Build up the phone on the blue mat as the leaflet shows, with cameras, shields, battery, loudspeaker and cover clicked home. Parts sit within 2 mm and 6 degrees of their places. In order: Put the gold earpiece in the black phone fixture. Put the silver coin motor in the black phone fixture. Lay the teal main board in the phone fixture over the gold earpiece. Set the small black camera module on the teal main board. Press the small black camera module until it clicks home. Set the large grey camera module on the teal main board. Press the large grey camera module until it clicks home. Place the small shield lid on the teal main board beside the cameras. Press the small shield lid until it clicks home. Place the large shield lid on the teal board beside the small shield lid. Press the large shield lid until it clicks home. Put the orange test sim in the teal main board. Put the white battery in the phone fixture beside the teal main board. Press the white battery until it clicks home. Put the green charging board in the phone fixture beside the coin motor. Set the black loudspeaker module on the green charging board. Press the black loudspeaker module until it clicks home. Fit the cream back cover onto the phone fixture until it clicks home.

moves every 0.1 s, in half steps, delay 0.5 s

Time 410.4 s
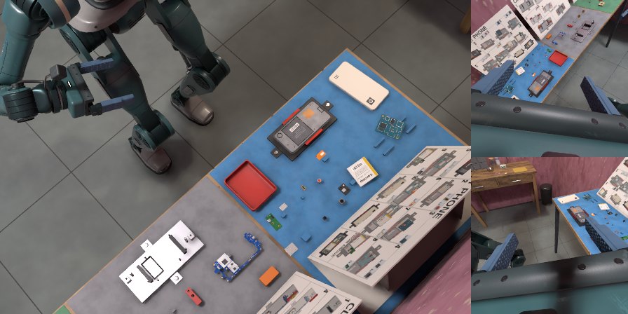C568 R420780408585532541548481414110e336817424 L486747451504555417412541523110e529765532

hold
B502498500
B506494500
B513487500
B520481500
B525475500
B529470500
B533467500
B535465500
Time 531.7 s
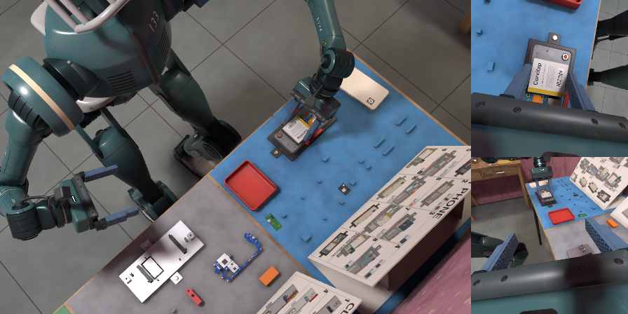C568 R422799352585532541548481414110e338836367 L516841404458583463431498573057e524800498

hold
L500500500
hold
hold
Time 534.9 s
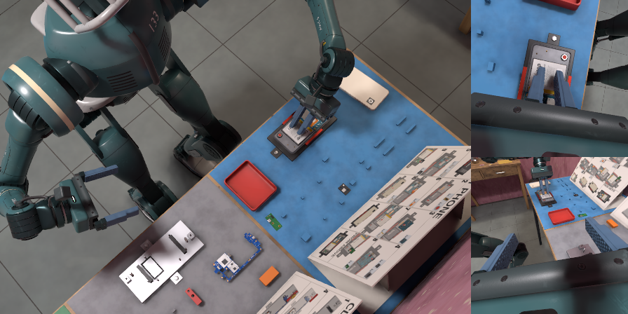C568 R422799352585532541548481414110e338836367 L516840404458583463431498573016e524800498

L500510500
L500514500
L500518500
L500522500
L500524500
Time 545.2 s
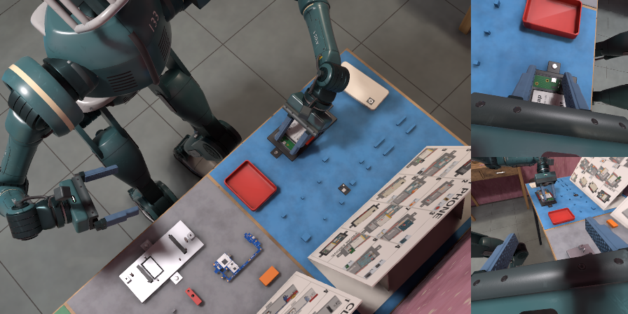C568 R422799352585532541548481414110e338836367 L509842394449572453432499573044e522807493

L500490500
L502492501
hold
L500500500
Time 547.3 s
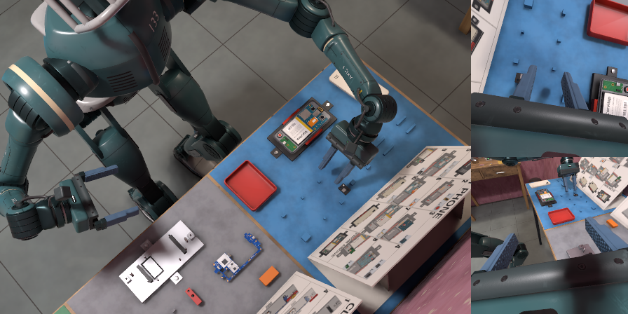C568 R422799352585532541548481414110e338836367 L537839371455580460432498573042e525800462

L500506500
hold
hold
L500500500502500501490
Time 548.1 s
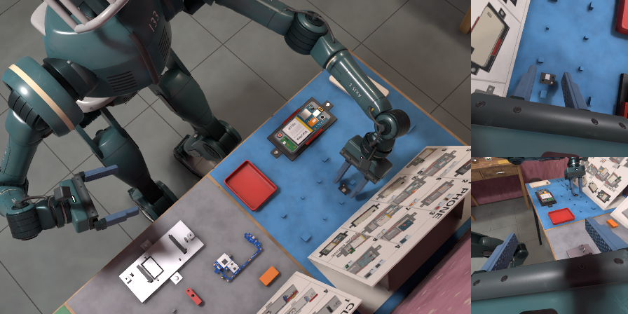C568 R422799352585532541548481414110e338836367 L544844366458582461431499573042e522797447

L500508500
L500508500
L500508500
L498506499
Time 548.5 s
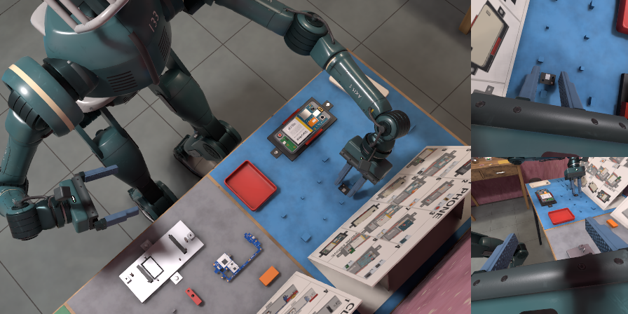C568 R422799352585532541548481414110e338836367 L544845366457582461431498573032e522797447

L500504500
L500502500
L500502500
hold
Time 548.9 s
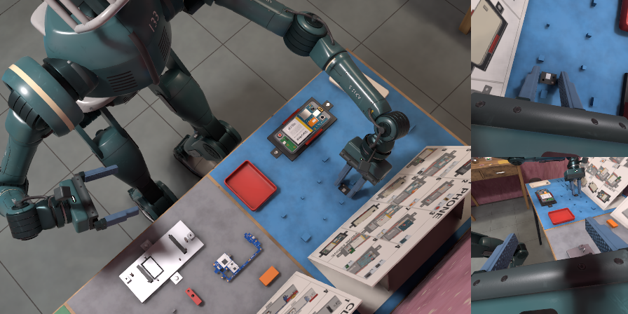C568 R422799352585532541548481414110e338836367 L544847366457582461431499572032e522797447

hold
hold
L500500500500500500492
hold
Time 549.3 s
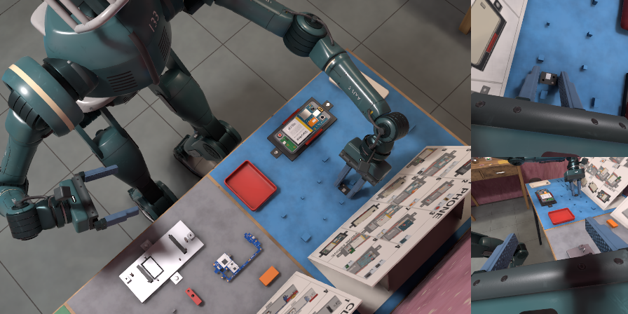C568 R422799352585532541548481414110e338836367 L544847366457582461431499573032e522798447

hold
L500500500500500500497
hold
L500500500500500500496
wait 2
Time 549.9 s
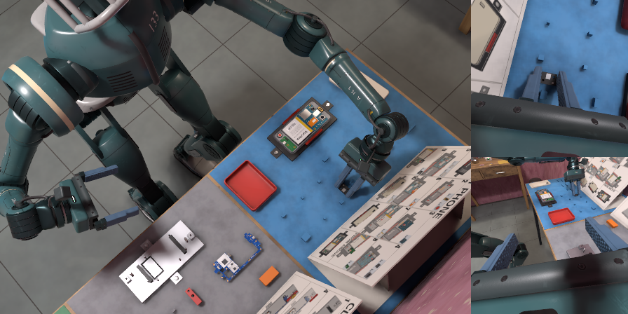C568 R422799352585532541548481414110e338836367 L544848366457582461431499572026e522798447

L500484500
L499468504
L482456517
L463456534
L446470550
L433486558
L427498562
L427500562
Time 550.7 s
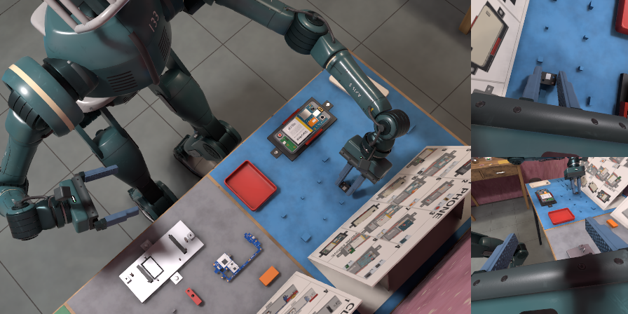C568 R422799352585532541548481414110e338836367 L543843366458582461431499572026e523797448

L429500563
L429500561
L441502552
L455506540
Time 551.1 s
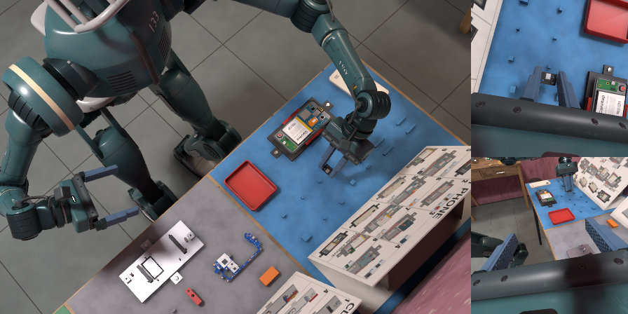C568 R422799352585532541548481414110e338836367 L531838377458582461431499572026e526800465

L474510523
L488514511
hold
L500504500
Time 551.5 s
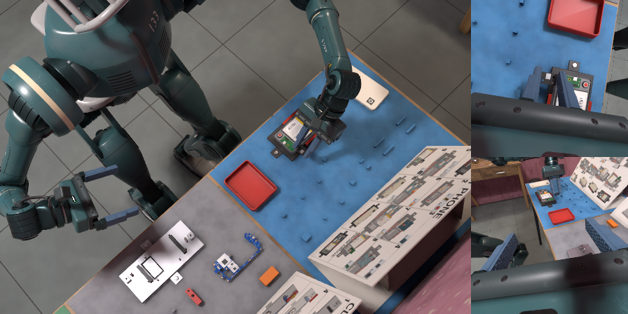C568 R422799352585532541548481414110e338836367 L517838390458582461431499572026e526802482

hold
hold
L500502500
L501504498
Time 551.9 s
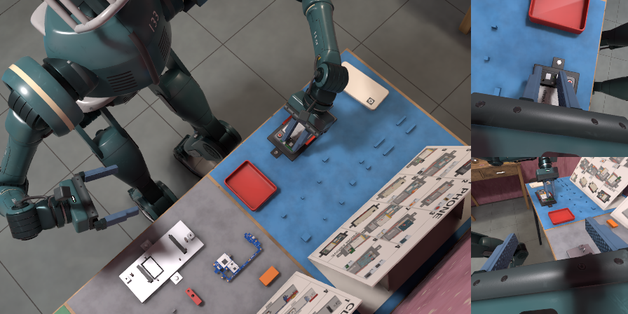C568 R422799352585532541548481414110e338836367 L512840394457582461431498573026e525803489

L499506497
L498506499
L500506500
hold
L500504500
hold
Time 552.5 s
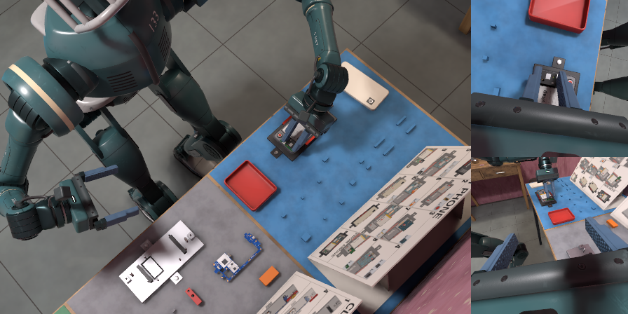C568 R422799352585532541548481414110e338836367 L512841394457582461431498573026e525803489

L500504500
hold
L500504500
hold
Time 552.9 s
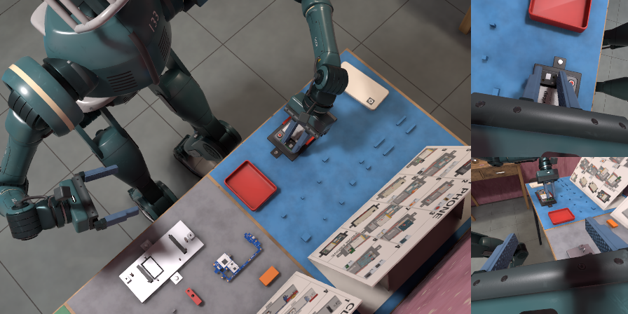C568 R422799352585532541548481414110e338836367 L512842394457582461431498572026e525804489

L500500500
hold
hold
hold
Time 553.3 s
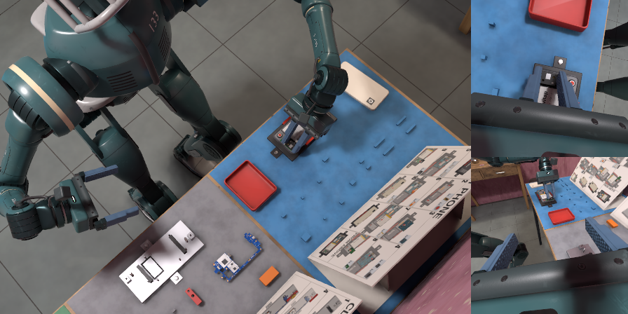C568 R422799352585532541548481414110e338836367 L512842394457582461431498573026e524804489

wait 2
L500500500500500500510
L500500500500500500504
hold
L500498500
L500496500
L500492500
L499490502
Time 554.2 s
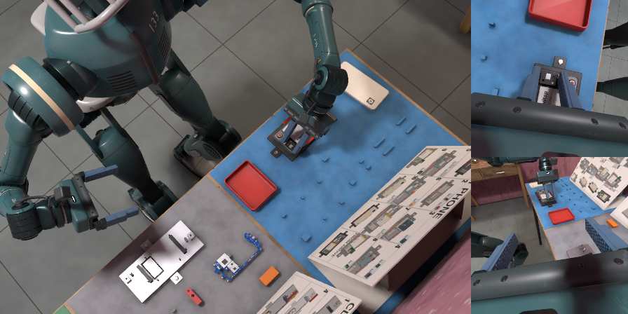C568 R422799352585532541548481414110e338836367 L512842394457582461431498573031e524804489

L499490502
hold
hold
L501500498500500500470
hold
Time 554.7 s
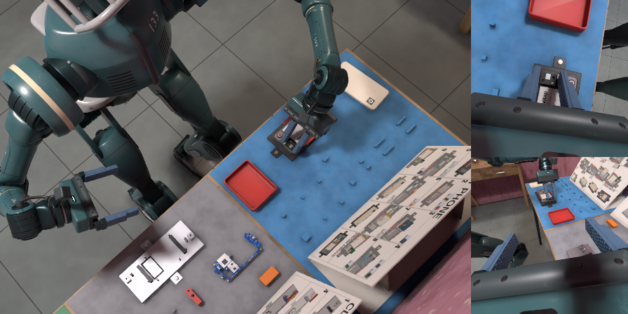C568 R422799352585532541548481414110e338836367 L512842394457582461431498573030e525804489

hold
hold
hold
hold
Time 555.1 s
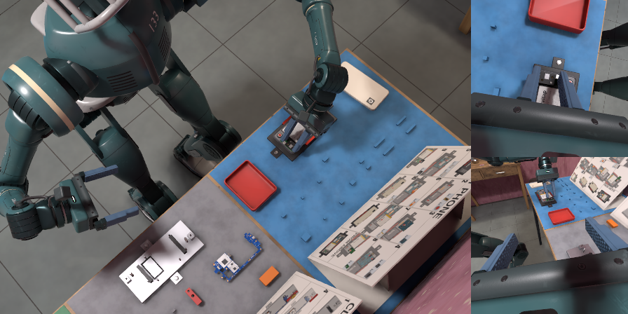C568 R422799352585532541548481414110e338836367 L512840394457582461431498573030e525803489

hold
L500502500
L498506499
L499510497
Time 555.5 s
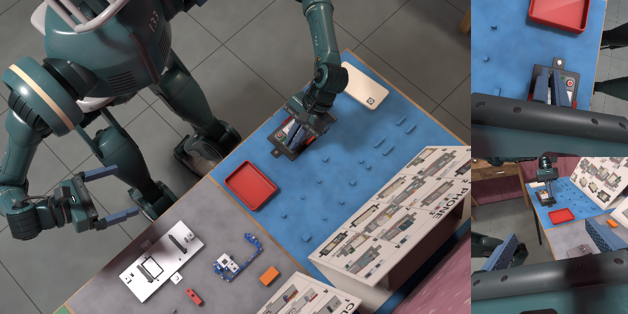C568 R422799352585532541548481414110e338836367 L512840394457582461431498573002e525803489

L501510498
L500510500
L500514500
L500518500
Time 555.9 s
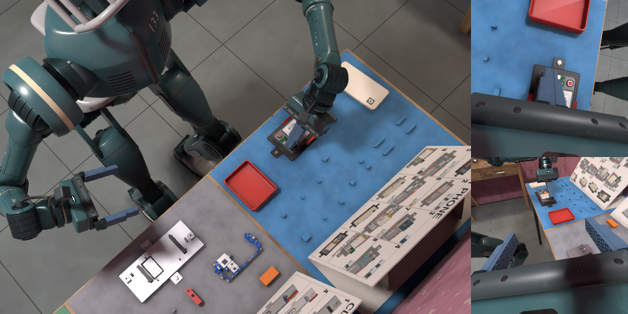C568 R422799352585532541548481414110e338836367 L512840394457582461431498573000e525803489

L500522500
hold
L502520501
L502516501
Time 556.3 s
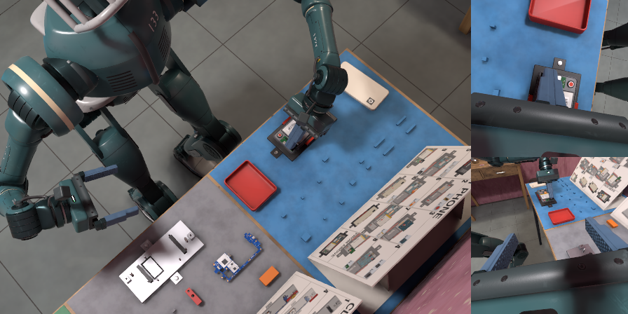C568 R422799352585532541548481414110e338836367 L511841393457582461431499573000e525804489

L502508501
L502500501
L500494500
L500488500
